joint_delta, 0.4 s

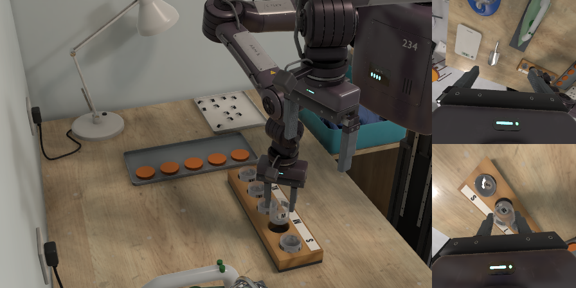R joints 95 28 -111 114 -72 -4 138, 383 -80 906, 0 0 -100, 60 -80 0, 47. L joints 145 7 -145 65 -84 66 123, 558 180 1269, 0 0 -100, 0 -100 0, 110. Torso joints 767. Base. Camera 1148 722 1774, -49 -68 -53, -81 59 -1

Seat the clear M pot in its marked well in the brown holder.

R485497491489511486491497 L500500500500500500500500
